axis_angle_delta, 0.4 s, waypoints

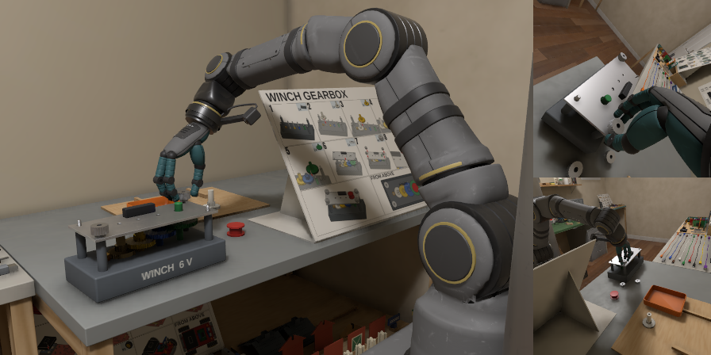R 511 95 104, 0 0 -100, 1 100 0, 27, tips 13 19 105, 20 59 105, 5 59 106. Base. Camera -160 508 290, 73 -65 -20, -67 -75 -1

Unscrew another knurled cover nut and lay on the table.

position: 0.0 0.0 0.0; rotation: 0.00 0.00 -1.00 51.8; gripper: 2.7; thumb: 0.0 -0.1 0.0; index: 0.0 -0.1 0.0; middle: 0.0 0.0 0.0
base: 0.0 0.0 0.0
